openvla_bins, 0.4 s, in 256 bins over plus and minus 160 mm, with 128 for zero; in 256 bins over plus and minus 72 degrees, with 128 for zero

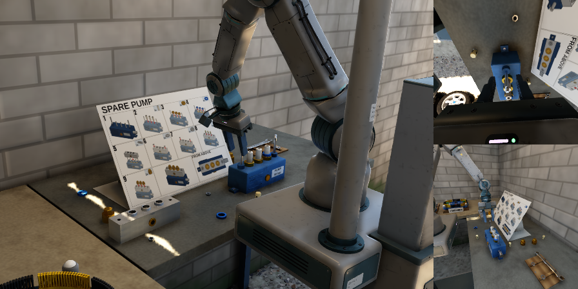R 61 12 1335, 20 81 54, -71 -26 66, 41. Base. Camera 587, 4 -94 -33

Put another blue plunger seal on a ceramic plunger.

99 184 66 125 127 132 94 128 128 128
